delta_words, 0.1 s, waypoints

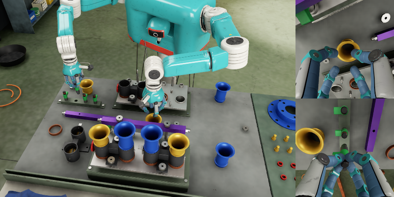R -332 786 920, -1 100 -1, -81 -1 -59, 6, tips 0 -9 122, 9 0 122, 0 11 123, -11 0 123. L 25 768 739, 1 100 1, -97 1 -25, 34, tips 0 24 123, 25 0 123, 0 -24 123, -24 0 123. Base. Camera 916, 0 69 72, 100 0 0

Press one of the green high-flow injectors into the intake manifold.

R right 41 up 36 near 2 tipright 1 close 6t500532470i459500452m500457449r543500450 L down 1 open 1t500500500i500500500m500500499r500500500 B499500500
